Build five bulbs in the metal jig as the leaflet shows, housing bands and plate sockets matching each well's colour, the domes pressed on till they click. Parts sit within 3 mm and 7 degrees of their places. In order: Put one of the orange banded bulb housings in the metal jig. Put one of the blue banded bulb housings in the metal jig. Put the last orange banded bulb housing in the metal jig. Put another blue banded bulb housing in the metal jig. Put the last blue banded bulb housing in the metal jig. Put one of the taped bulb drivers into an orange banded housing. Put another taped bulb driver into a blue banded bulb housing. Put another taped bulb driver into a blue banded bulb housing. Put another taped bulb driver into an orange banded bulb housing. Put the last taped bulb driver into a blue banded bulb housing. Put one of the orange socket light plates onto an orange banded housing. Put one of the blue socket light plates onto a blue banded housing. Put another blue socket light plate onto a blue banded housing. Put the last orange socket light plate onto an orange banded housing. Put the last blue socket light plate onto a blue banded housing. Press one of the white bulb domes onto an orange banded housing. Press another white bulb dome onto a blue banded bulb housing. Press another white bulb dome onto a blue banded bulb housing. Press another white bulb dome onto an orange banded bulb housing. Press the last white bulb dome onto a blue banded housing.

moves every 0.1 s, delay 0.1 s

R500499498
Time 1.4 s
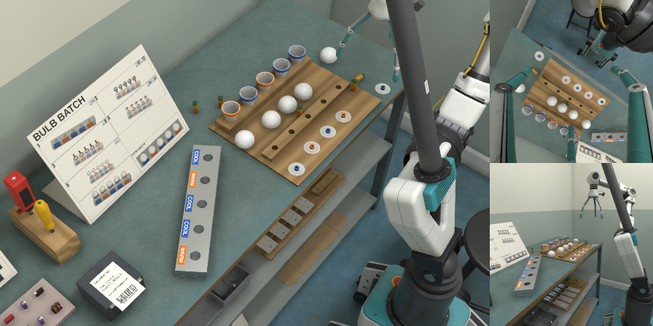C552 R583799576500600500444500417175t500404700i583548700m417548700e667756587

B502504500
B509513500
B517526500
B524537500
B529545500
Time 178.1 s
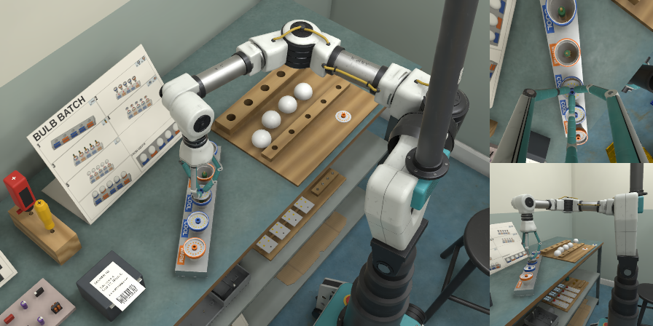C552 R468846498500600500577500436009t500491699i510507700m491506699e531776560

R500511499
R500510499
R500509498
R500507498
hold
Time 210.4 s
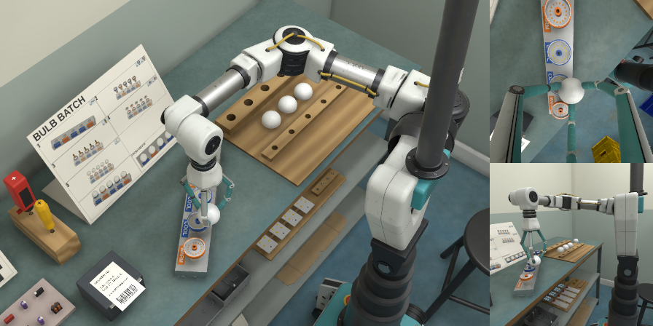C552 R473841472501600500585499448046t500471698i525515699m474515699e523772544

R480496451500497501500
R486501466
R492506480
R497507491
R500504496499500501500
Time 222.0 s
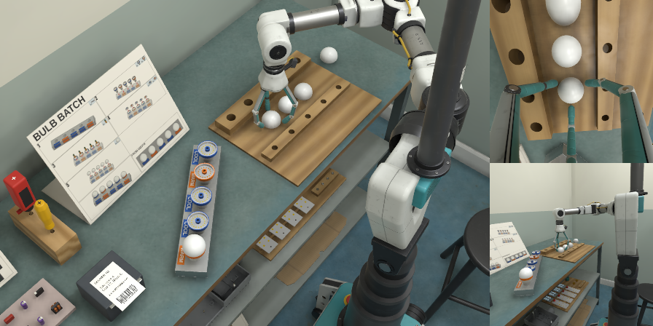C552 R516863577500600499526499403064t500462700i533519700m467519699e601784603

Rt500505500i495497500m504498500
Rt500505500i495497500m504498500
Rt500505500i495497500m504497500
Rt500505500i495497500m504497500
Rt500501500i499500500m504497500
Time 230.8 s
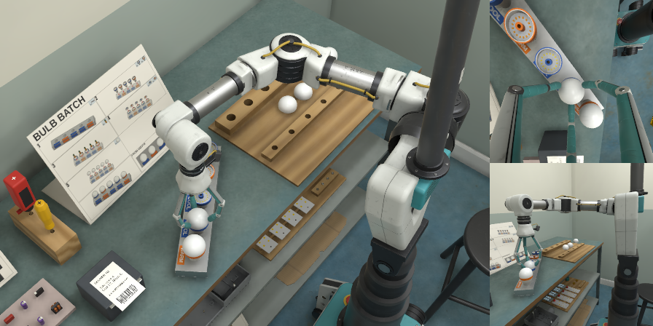C552 R467848478500600500534499406051t500469698i527516699m471517699e524776547

Rt500490500i509505500m492504500
Rt500487501i509505500m492505500
Rt500491501m495503500
hold
R500493499
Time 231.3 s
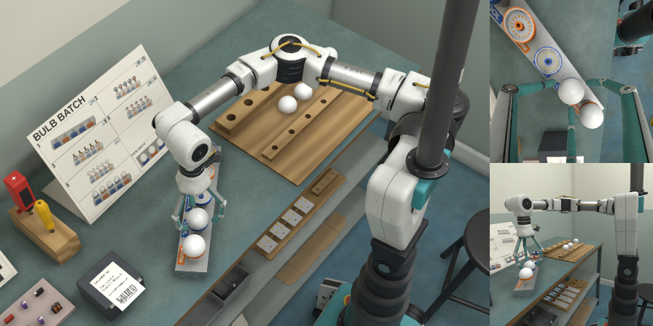C552 R467848478501600500534500406073t500457699i537521699m463521699e524776547

R500483499t500501500
R504473505
R510468515
R517474529500501500500
R524486543
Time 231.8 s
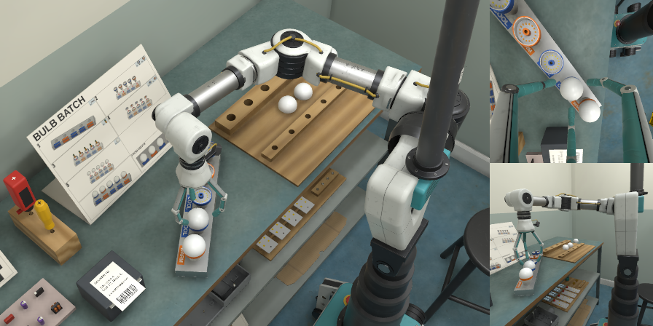C552 R469840481500600500534500406073t500457699i537521699m463521699e527771551

R530498552
R532504557500501500500
R533505558
R533505557500502499500
R533505556
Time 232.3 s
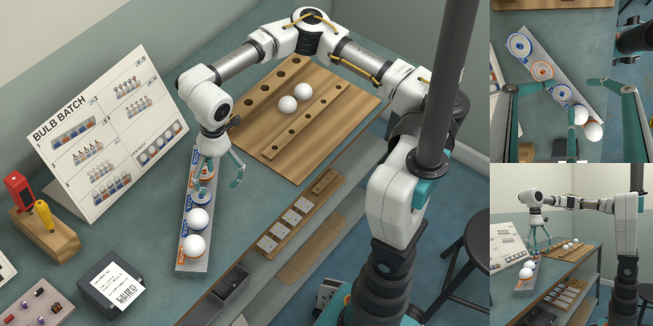C552 R481839504499600499533499405073t500457699i537521699m463521699e542772574

R532506556501502499500
R532506556
R532506556
R533506556500501499500
R533505557
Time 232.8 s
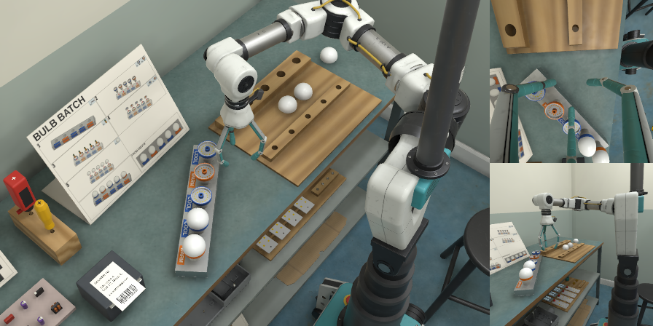C552 R495842529500600500531500405073t500457699i537521699m463521699e563775590

R532505557500502499500
R532505556e555503523
R532506556e556502520
R532505556501501500500
R532505556
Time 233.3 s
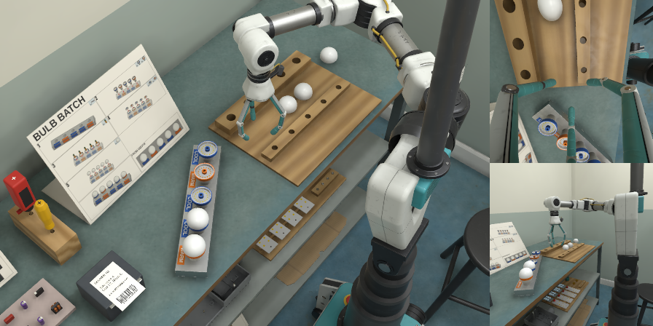C552 R508845555500600499529499404073t500457699i537521699m463521699e587776601

R532505556501502500500
R532505557
R532505557
R531506554501501499500
R528507548
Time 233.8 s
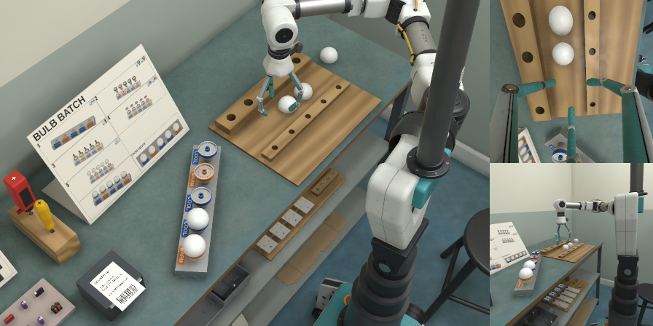C552 R522848580500600499527499404073t500457699i537521699m463521699e609779604

R522508536501501500500
R513510522500501500500
R506510510
hold
R501503500
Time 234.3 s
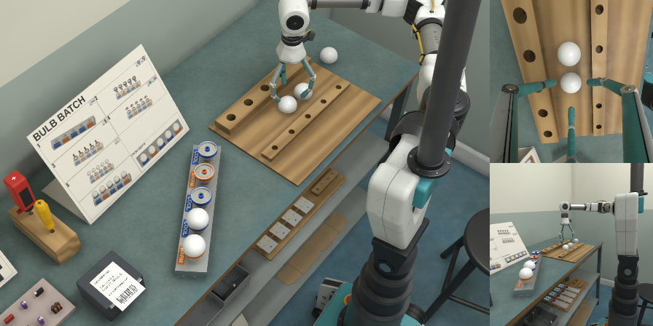C552 R528852592500600499526499403073t500457699i537521699m463521699e616781604

hold
hold
hold
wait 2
R500506498e502499500
R500514498
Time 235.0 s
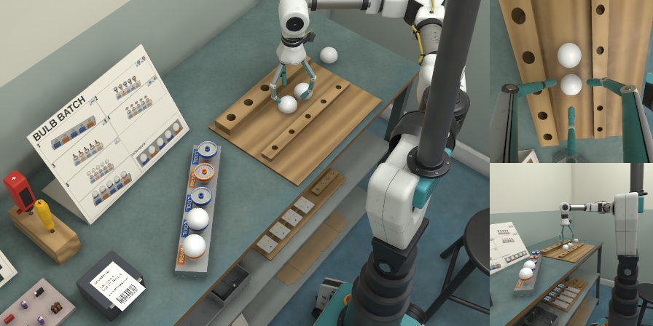C552 R529853593500600499526499403073t500457699i537521699m463521699e617781604

R500520498
R501522498
R501519498
R501515499
hold
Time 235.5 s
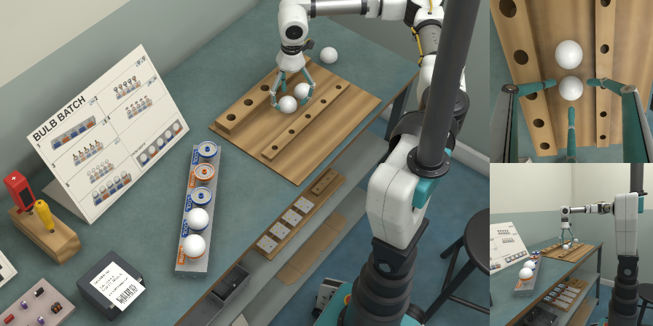C552 R529861592501600499526499403073t500457699i537521699m463521699e616783604

R500503499
hold
hold
Rt500503500i498499500m502499500
Rt500505500i496498500m504498500
Rt500505500
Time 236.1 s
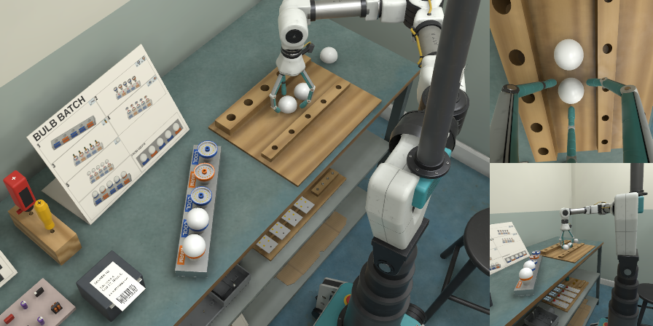C552 R529863593500600499526499403068t500460699i535520699m465520699e616783604

Rt500505500i496497500m504498500
Rt500505500i496497500m504498500
Rt500505500i496497500m504497500
Rt500505500i496498500m504497500
Rt500505500i496498500m504498500
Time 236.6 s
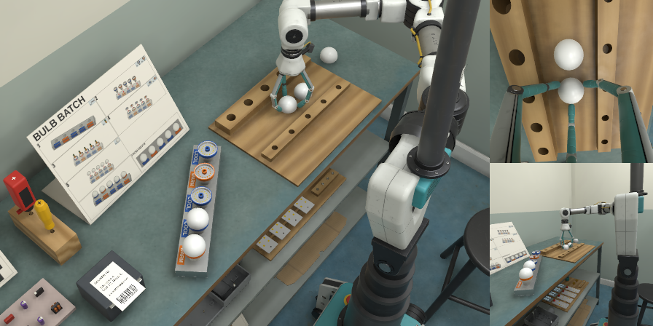C552 R529863592500600499526499403053t500468699i529517699m471517699e616783604

Rt500505500i496498500m504498500
Rt500499500i499500500m499500500
Rt500509498i487493497m512492497
Rt500520494i474485492m525485492
Rt500529491i466480487m535480487
Rt500527491m535481487
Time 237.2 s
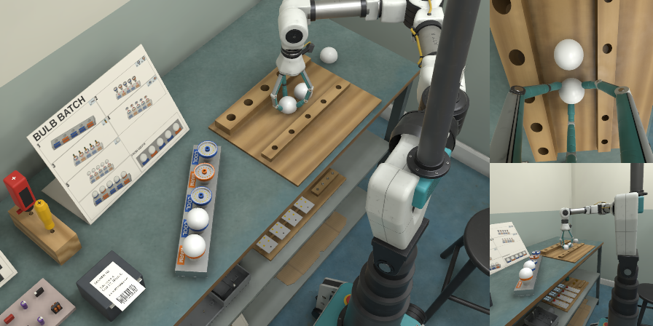C552 R529863593500600499526499403046t500472699i526515699m473515699e616783604

hold
Rt500525492i466480486
Rm534480487
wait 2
R497492493
R492486486
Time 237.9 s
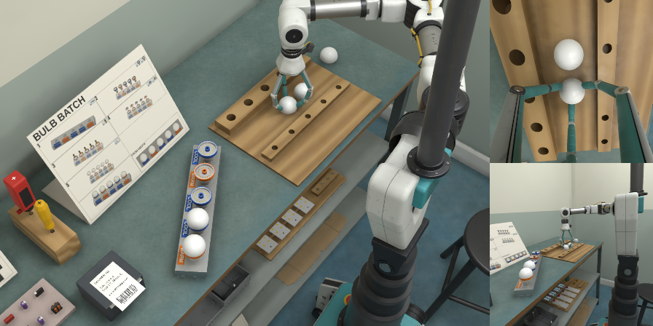C552 R529863592500600499526499403046t500473698i526515699m474516699e616783604

R482482472501499500500
R474483459
R468484450
R465485446500499500500e455494497
R465485445500498500500
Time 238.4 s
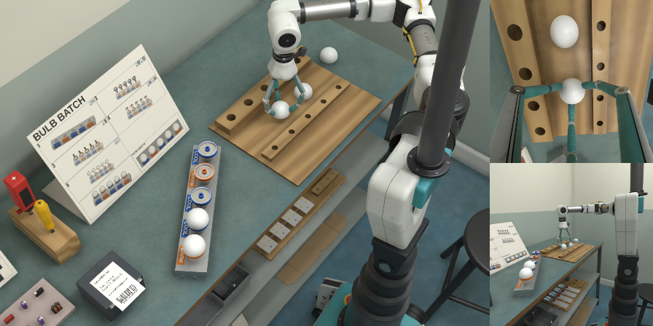C552 R520856578500600500527500404045t500473698i526515699m474516699e602781604

R465485444
R465485444499498500500
R464485444
R464485444t500524493m535481486
R465485444500499501500
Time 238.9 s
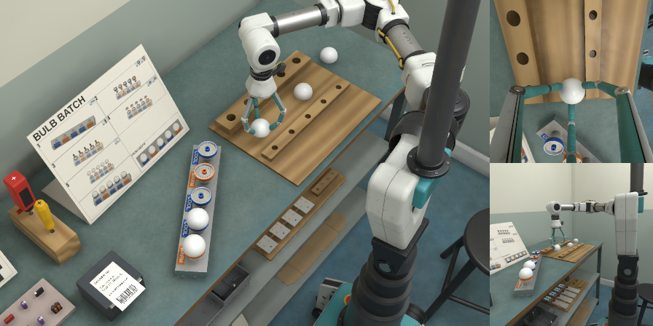C552 R504850555501600499529499404045t500473698i526515699m474516699e578779598

R465485444500498501500e449491477
R465485444
R464485444500498501500
R465485444
R465485444
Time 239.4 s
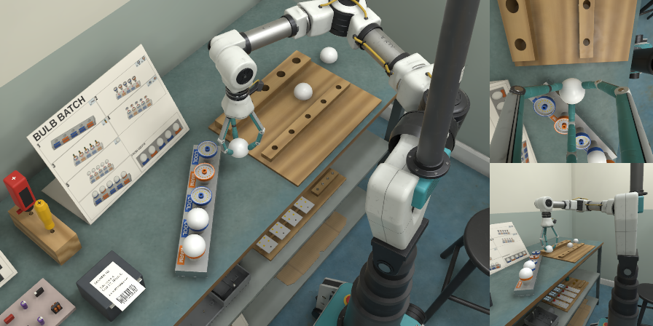C552 R489845531500600500531500405045t500473698i526515699m474516699e556775586

R465485444500498500500
R465486444
R465487445
R469492450500499501500
R474497457
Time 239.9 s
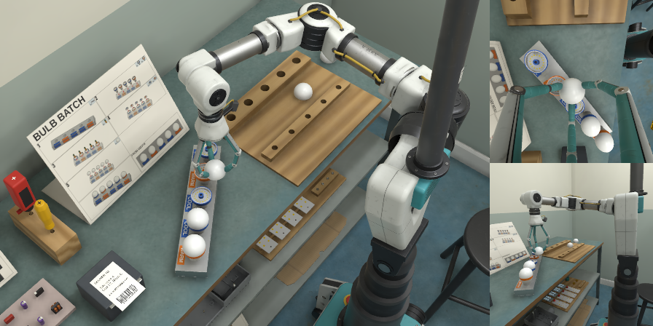C552 R474839508501600500533499406045t500473698i526515699m474516699e536772567

R483505472500499501500
R491509485t500523493i465481486
R497509494
R499505498
hold
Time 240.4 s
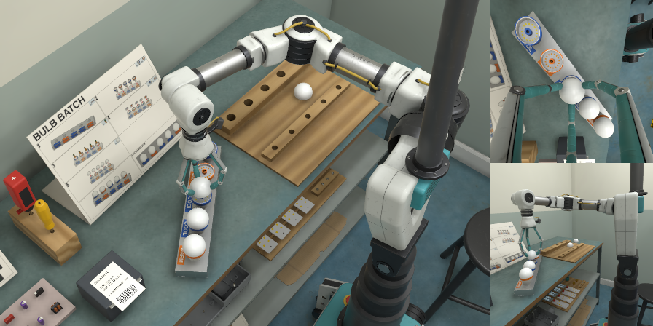C552 R468841498501600500534500406045t500473698i526515699m474516699e532773560

hold
hold
R501500499
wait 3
R500504498
R500509498
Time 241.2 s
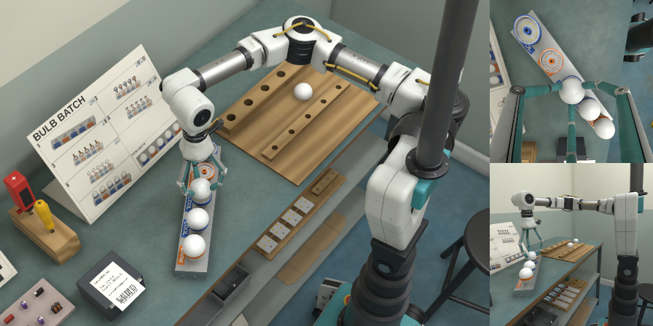C552 R468842498500600500534500406045t500473698i526515699m474516699e532774561

R500512498
R500511498
R500509498
R501507498
R501505499
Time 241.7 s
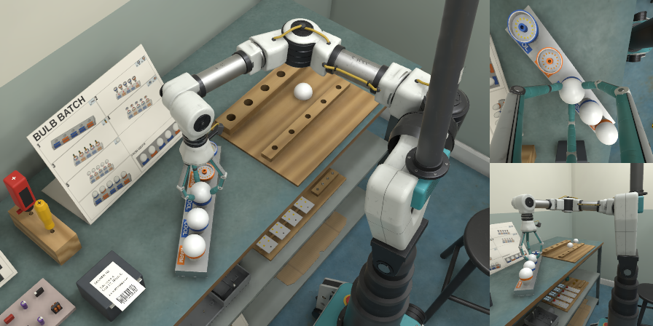C552 R468847498500600500534500406045t500473698i526515699m474516699e532776561

hold
R500501499
hold
hold
R500506499
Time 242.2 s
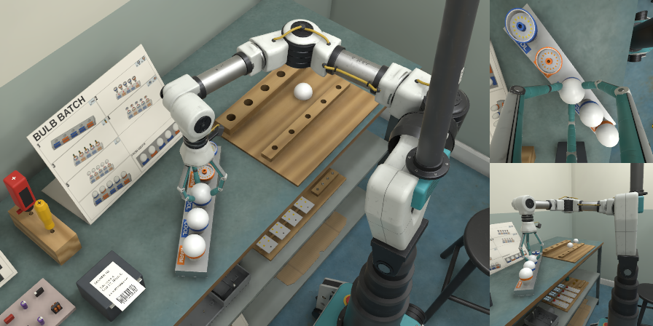C552 R468847498500600499534499406046t500473698i526515699m474516699e532776561

R500510499
R500514499
R500517499
R500517499t500526492i466481487m533481488
R500514499
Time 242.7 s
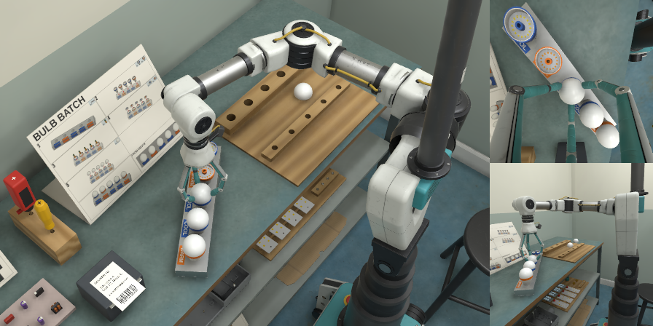C552 R468848498500600499534499406046t500472698i526515698m474515698e532777561

R500507499
R500499499
R500494499
R500490498
R501489498
